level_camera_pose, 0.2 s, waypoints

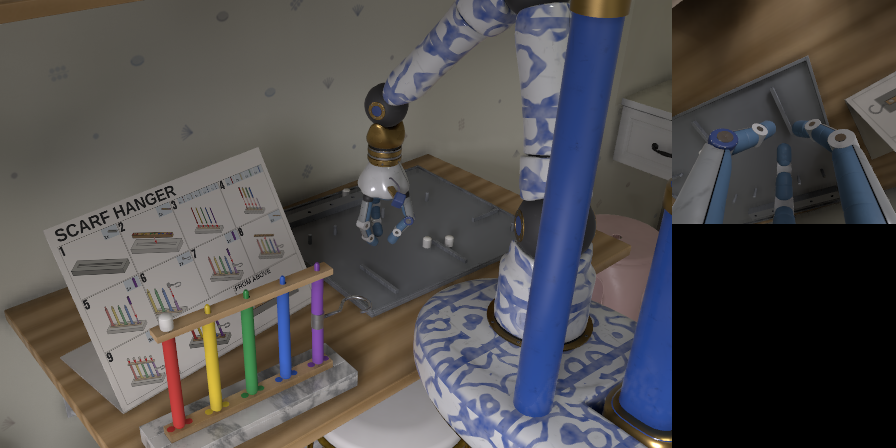R 85 717 1224, 0 100 -2, -96 0 29, 23, tips 0 -20 147, 17 10 147, -17 10 147. Base. Camera 834, 0 49 87, 100 0 0
R521679556500600498404500529023t500500500i500500500m500500500 B500500500

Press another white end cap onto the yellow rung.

R529684566500600499406500533023m501499500
